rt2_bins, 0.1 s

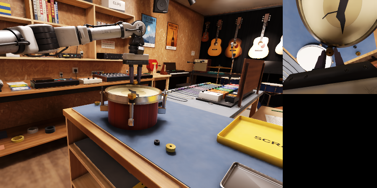R 885 92 155, 0 0 -100, -96 29 0, 25. Base. Camera 402 -427 263, 69 68 -24, 71 -70 5

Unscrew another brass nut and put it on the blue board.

0 128 128 128 127 128 173 254 128 128 128
